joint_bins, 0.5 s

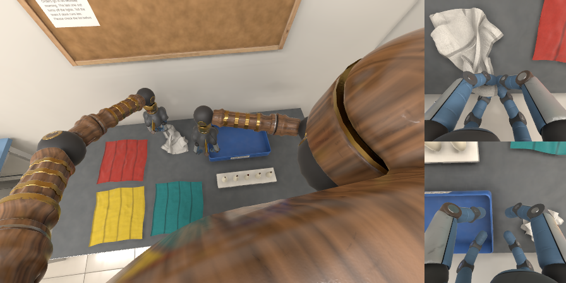R joints 72 44 -118 114 37 -90 31, 473 -191 958, 0 0 -100, 92 39 0, 61, tips 0 -40 178, 40 0 179, 0 40 179, -40 0 179. L joints 7 59 -101 52 70 -64 -15, 723 -16 902, 0 0 -100, -39 92 0, 4, tips 0 12 175, 11 3 175, -2 -12 175, -10 0 174. Torso joints 638. Base. Head -28 64. Camera 93 -31 1861, 38 -20 -90, -46 -89 0

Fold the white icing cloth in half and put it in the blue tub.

128 128 128 128 128 128 128 80 128 128 128 128 128 128 128 128 128 128 128 128 143 137 121 159 126 119 143 0 128 128 128 128 128 128 128 128 128 128 128 128 128 128 128 128 128 128
